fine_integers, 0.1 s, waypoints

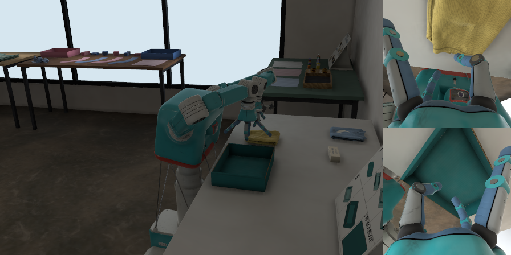R 381 -254 143, 0 -1 -100, 6 -100 1, 32, tips 0 -23 123, 97 0 108, 0 23 123, -96 0 109. L 327 80 81, -18 2 -98, 81 -57 -16, 39, tips 0 26 123, 97 0 108, 0 -27 123, -96 0 109. Base. Camera 699 -1791 781, -33 88 -35, 94 34 -4
38089,-25442,14332,31320,991,-26,3189,0,-2278,12301,9652,0,10832,0,2250,12298,-9591,0,10879,32726,7959,8063,-26848,-14059,2310,3943,0,2627,12345,9674,0,10811,0,-2657,12337,-9631,0,10851,0,0,0

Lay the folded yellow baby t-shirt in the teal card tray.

37993,-25386,14439,31319,991,-25,3117,0,-2288,12300,9651,0,10848,0,2249,12283,-9620,0,10853,33481,9015,7931,-28574,-11571,1787,3853,0,2635,12346,9668,0,10821,0,-2643,12348,-9558,0,10943,3,9,-11
